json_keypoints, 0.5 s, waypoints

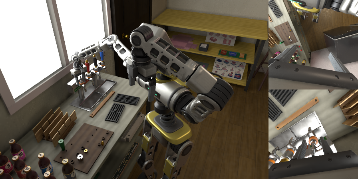R 243 -676 214, 0 1 -100, 98 22 0, 45. L 280 136 643, 0 0 -100, 0 100 0, 110. Base. Camera 665 661 1124, -45 -67 -59, -82 57 -1
{"right": {"points": [242.7, -676.6, 334.4, 211.5, -683.0, 214.3, 274.6, -669.0, 214.5]}, "left": {"points": [280.2, 135.8, 762.8, 280.1, 200.8, 642.8, 280.1, 70.8, 642.8]}, "base": [0.0, 0.0, 0.000]}

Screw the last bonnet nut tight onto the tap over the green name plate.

{"right": {"points": [242.8, -676.5, 369.4, 211.5, -683.0, 249.3, 274.6, -669.0, 249.5]}, "left": {"points": [280.1, 136.8, 762.9, 280.1, 201.9, 642.9, 280.1, 71.9, 642.9]}}
